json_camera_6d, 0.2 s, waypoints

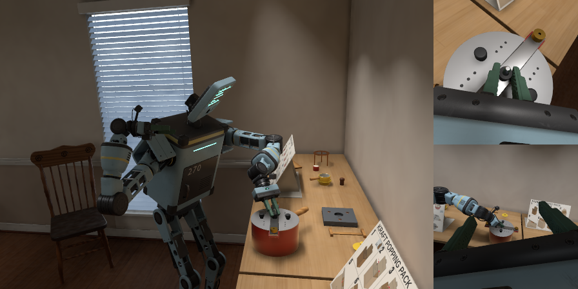R -193 -59 1422, 100 4 -8, -8 -8 -99, 110. L 245 291 1466, 29 81 -51, -94 14 -31, 21. Base. Camera 838, -5 -96 -27
{"right": {"position": [-0.193, -0.059, 1.422], "rotation": [0.046, -0.996, 0.080, -0.076, -0.083, -0.994], "gripper": 0.110}, "left": {"position": [0.245, 0.291, 1.466], "rotation": [0.178, -0.568, -0.803, -0.940, 0.143, -0.310], "gripper": 0.021}, "base": [0.000, 0.000, 0.000]}

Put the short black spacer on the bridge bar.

{"right": {"position": [-0.193, -0.059, 1.422], "rotation": [0.047, -0.996, 0.079, -0.076, -0.083, -0.994], "gripper": 0.110}, "left": {"position": [0.245, 0.294, 1.467], "rotation": [0.178, -0.563, -0.807, -0.940, 0.145, -0.309], "gripper": 0.000}, "base": [0.000, 0.000, 0.000]}
